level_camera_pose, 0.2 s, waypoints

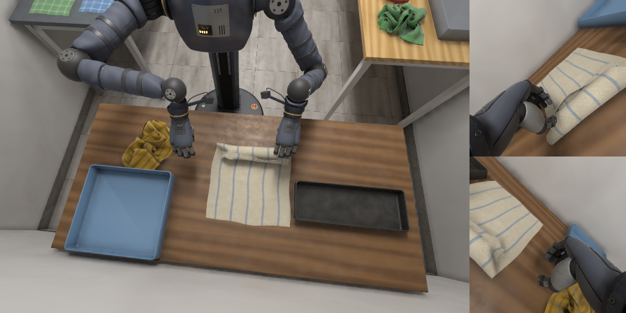R -181 756 299, 1 100 0, 2 0 -100, 36, tips 15 21 125, 21 72 125, 4 73 125, -12 73 122, -27 75 109. L 139 775 294, -3 99 -16, 24 16 96, 25, tips 15 -27 124, 21 -67 125, 4 -67 125, -13 -67 122, -27 -69 109. Base. Camera 877, -3 95 32, 100 3 0
R455689325501600500502500400036t500500500i500500500m500500500r500500500l500500500 L535694324497599484524516596025t500500500i500500500m500500500r500500500l500500500 B500500500

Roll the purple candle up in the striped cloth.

R442686326500600501501501400035m500499500 L527694330496596473515527595026i500500501l500501501 B500500501
